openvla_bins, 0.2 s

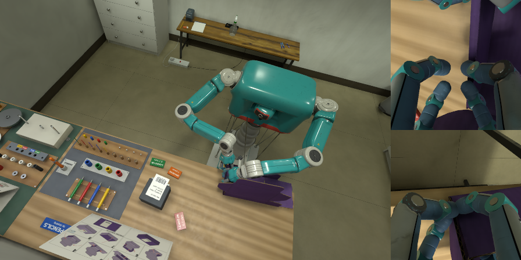R 182 212 1121, 10 72 68, 54 53 -65, 6, tips 0 -5 115, 8 0 117, 0 15 119, -14 0 120. L 157 255 1017, -45 40 80, 76 -30 57, 20, tips 0 16 123, 17 0 123, 0 -17 123, -17 0 123. Base. Camera 1077, 8 -52 -85

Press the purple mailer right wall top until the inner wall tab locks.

128 128 128 128 128 128 0 128 125 130 132 128 131 128 132 131 124 128 131 129 128 127 128 128 128 44 128 128 128 128 128 128 128 128 128 128 128 128 128 128 128
